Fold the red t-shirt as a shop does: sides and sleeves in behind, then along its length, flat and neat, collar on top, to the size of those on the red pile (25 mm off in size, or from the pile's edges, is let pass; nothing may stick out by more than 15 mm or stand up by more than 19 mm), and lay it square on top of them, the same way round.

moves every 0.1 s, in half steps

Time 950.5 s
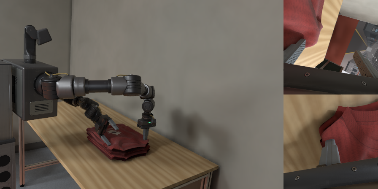C513 R523651604500600500421501439000e497560553 L478637567567542439532409472109e395611662

R500506500
R499506502
R500506500
R500506500
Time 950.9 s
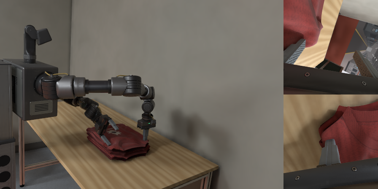C513 R523652604500600501421501439000e497560553 L478637567567542439532409472109e395611662

R500506500
R500506500
R500506500
hold
R500506500
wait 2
R500500500 L502490501
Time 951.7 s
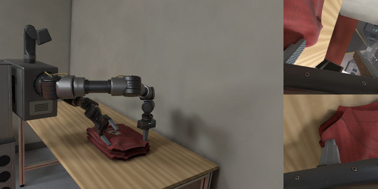C513 R523652604501600501421501439000e497561553 L478637567567542439532409472109e395611662

R500494500 L502478501
R501484498497500501500e498484504 L502466501
R501474498499498502540e497478505 L498458504502502501500
R502464501501498503540 L490454515507502504500
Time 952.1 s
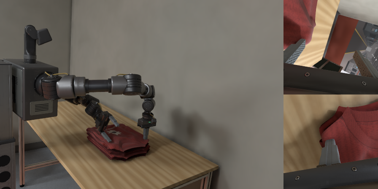C513 R523649604500600500421500438002e496558554 L478630567567543439532410472110e396608663

R504458500503500504540 L479458530510502510500
R509456500506500506540 L468466547510502512500
R512458499506500506540 L458470561510502512500
R513462500505500503540 L448474572512502511500
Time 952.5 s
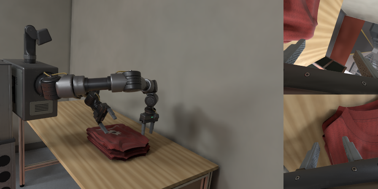C513 R525640604496600503421499438060e496554552 L471622576562552442538415465110e397599671

R513468500505500503540 L442476578512502511500
R512478499504500502536 L441480580511502513500
R509486500502500501500 L444482579511502513500
L449484575511504513500
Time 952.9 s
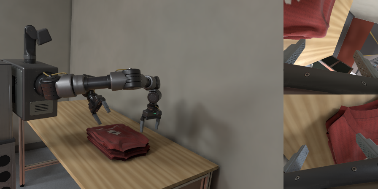C513 R528635604495600506421500438110e496551552 L459618593557561446544421457110e393590684

L451486571511504513500
L454488568511504513500
L455488567511504513500e474454549
L455488567510506510500e469456549
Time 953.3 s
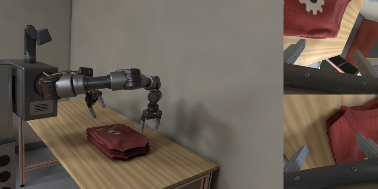C513 R528635604495600506422500438110e496551552 L450615606551569449549428451110e388581695

L454488568510506510500
L456490569511504513500e464454546
L457492568511504513500e463440544
L462494562510504510500e462448541
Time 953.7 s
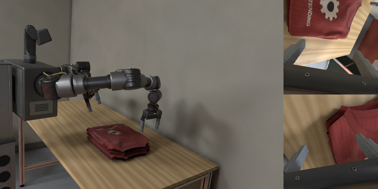C513 R528635604495600506422500438110e496551552 L440613622543578454553437443110e380571705

L469496549507504508500
L476500537505504507500
L485500524504502505500
L493500512
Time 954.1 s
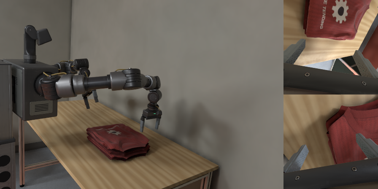C513 R528635604495600506421500438110e496551552 L435612631539581457554442439110e375567710

hold
L500500500
hold
R499498502500500500460
R494498506502500501460 L505502496
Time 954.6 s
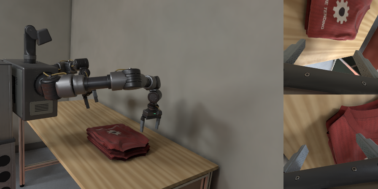C513 R528635604495600506421500438110e496551552 L435612631538582457555442439110e374566710

R490500510501500503460 L514504491496500498500
R483502516503502504500 L524510485496498495500
R473502524505502503460 L533514481493496492500
R465502531507500504460 L542518477491496491500
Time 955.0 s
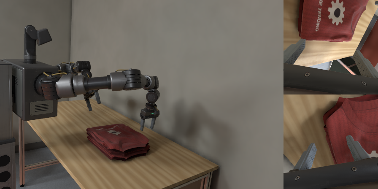C513 R523635608493599509421500439065e496552552 L441615628542578454553438443110e376570708

R461504536506500506460 L546520473490496488500
R460506537506500506460 L549522472490496488500
R459508539506500506460 L551524473489496487500
R460508537508500506472e501506503 L551524473489496487500
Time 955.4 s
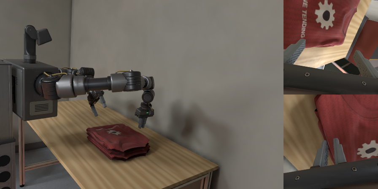C513 R515637616489598513421499439007e496554553 L451619622550571450549429449110e380580704

R460510537509500505500 L550526475490496490500
R461510536507500504500 L552526476490496490500
R461512536506500506500 L552528476490496490500
R460516537506500506500 L551528477491496491500
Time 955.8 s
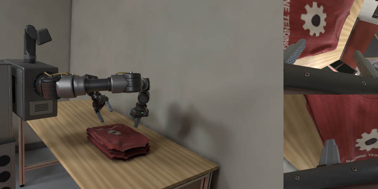C513 R506639624485597518421500439000e496556555 L462625617556564446545423455110e382590699

R460518537506500506500 L551528477491496491500
R461520534506500506500 L551530477491496491500
R463522535507500504500 L550530479491496491500
R466522529505500503500 L543528484493498492500
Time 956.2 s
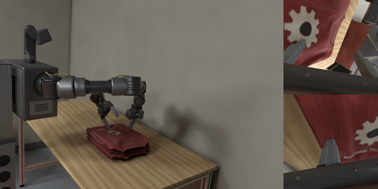C513 R498644632482596523421500439000e496561557 L473632612560557444541418461110e385598693

R471518525505500503500 L536524488494498494500
R480512516 L525516491496498495500
R487508511 L517510493497498496500
R494504506502500501500 L508504498
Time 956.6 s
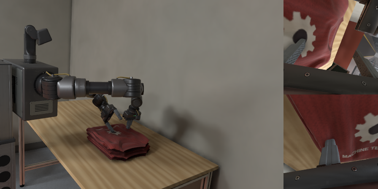C513 R494647635481595524421500439000e496564559 L478635610562554443540416464110e386602689

hold
L500500500
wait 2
L500502500
L500506500
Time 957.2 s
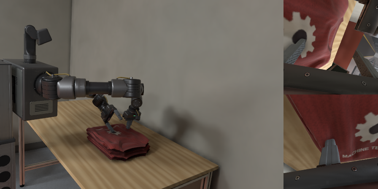C513 R494647635481595525421500439000e496564559 L479635610563554443540416464110e386603688

L500510500
L500510500
L498506499
L498504499
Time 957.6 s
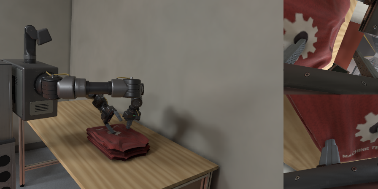C513 R494647635481595525421500439000e496564559 L479637610563553443539416464110e386604688

L499506502
L499506502
L500504500
L500504500
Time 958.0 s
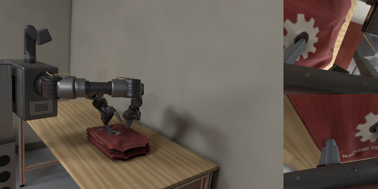C513 R494647635481595525421500439000e496564559 L478638610563553443539415464110e385604688

L500506500
L500506500
L500506500
L500508500
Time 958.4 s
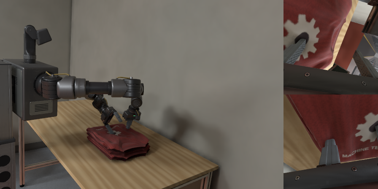C513 R494647635481595525421500439000e496564559 L478639610563553443539415464109e385605688

L500508500
L500500500
hold
hold
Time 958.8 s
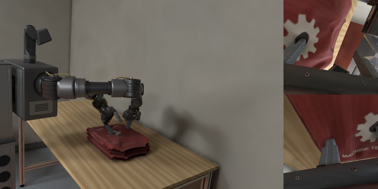C513 R494647635481595525421500439000e496564559 L478638610563553443539416464109e385605688

hold
hold
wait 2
R500504500
R500508500
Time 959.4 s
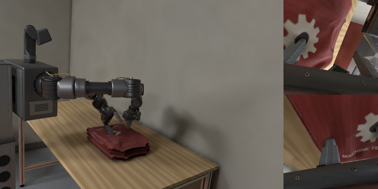C513 R494647635481595525421500439000e496564559 L478638610563553443540415464109e385605688

R500510500
R500510500
R500510500
R500508500
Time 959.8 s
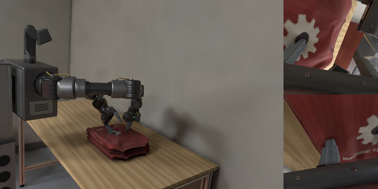C513 R494649635481595525421500439000e496565559 L478638610563553443540415464109e385605688

R500508500
R500506500
R500504500
R500504500
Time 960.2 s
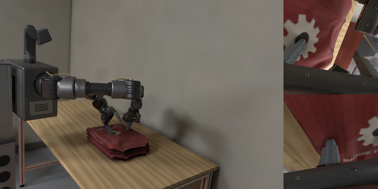C513 R494650635481595525421500439000e496566560 L478638610563553443540415464109e385605688

R500506500
hold
R499504502
R499504502
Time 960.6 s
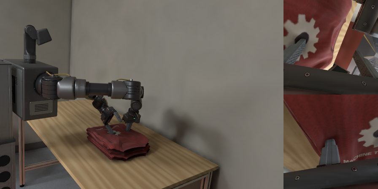C513 R494651635481595525421500439000e496567560 L478638610563553443540415464109e385605688

R500506500
R500506500
R500500500 L500500500
hold
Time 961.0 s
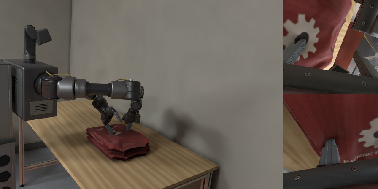C513 R494652635481595525421500439000e496567560 L478638610563553443539416464109e385605688

hold
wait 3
R504502502
R505502503
R504500505
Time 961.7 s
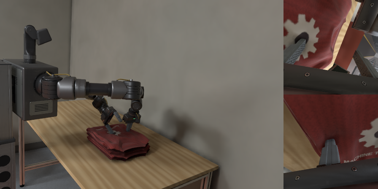C513 R494651635481595525421500439000e496567560 L478638610563553443539416464109e385605688

R506500506
R506502506
R507502504
R507502504
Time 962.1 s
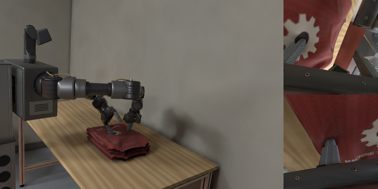C513 R495651636481595525421500439000e496567561 L478638610563553443539416464109e385605688

R506500506
R506502506
hold
R504502502
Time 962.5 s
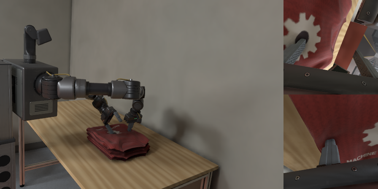C513 R497652637481595525421500439000e496567562 L478638610563553443539415464109e385605688

hold
hold
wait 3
R499492502 L500490500
R501482503500500500540 L500478500
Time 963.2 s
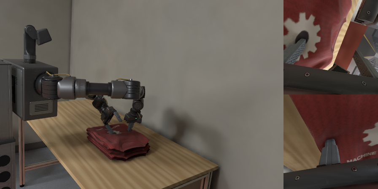C513 R497651637481595525421500439000e496567562 L478638610563554443539416464110e386604688

R502472501500500500540 L499466502
R502466496498500499540 L497458505503502504500
R508462489497500496540 L490454519507504508500
R518462480496500495540 L479456534513504514500
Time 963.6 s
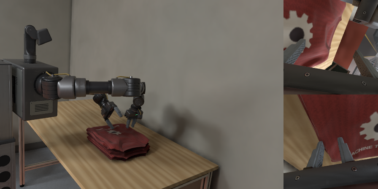C513 R498644636482595524421500439039e496563561 L477630612560557444541417461110e387597690

R531466467495500497540 L466462555517504516500
R541470458495500497540 L458466570516506517500
R546476452493500496540 L453468579516506517500
R548480449494500494528 L453470579516506517500
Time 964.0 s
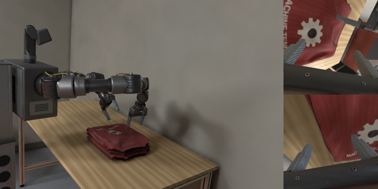C513 R506638628484597520421500439097e496558557 L469622626551569449549428451110e385583697

R548484449496500495500 L456472574515506515500
R543486453495500497500e500482484 L460474570515506515500
R541490454493500496500e499480486 L461476568515506515500
R541490456494500494500 L463476569515506515500
